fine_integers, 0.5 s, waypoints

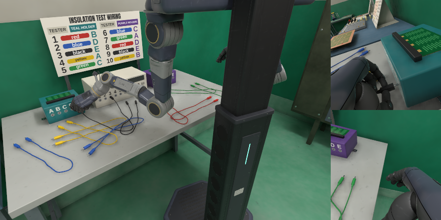R 444 -337 154, -4 40 -91, 100 9 0, 96, tips 15 -12 123, 21 106 124, 4 106 125, -13 107 122, -28 104 102. L 415 560 35, 33 30 -89, 30 -93 -21, 0, tips 16 -35 106, 19 -56 108, 7 -45 63, -10 -43 56, -22 -42 50. Base. Camera -575 468 532, 81 -31 -50, -38 -93 -3
44386,-33690,15417,-18958,-20705,-4003,9600,1494,-1203,12307,2111,10565,12424,395,10633,12532,-1254,10669,12163,-2815,10436,10223,41470,55982,3456,-27995,-3713,-5436,9,1625,-3538,10593,1850,-5617,10815,660,-4478,6297,-991,-4345,5603,-2218,-4247,5034,0,0,0

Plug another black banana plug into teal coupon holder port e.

44345,-33735,15413,-18955,-20702,-4009,9600,1492,-1200,12307,2112,10562,12425,393,10631,12533,-1256,10666,12164,-2816,10434,10224,43175,56225,3778,-27864,-3998,-5514,42,2078,-5723,9192,2350,-3512,9211,658,-4525,6261,-1004,-4364,5556,-2165,-4206,5072,1,2,4
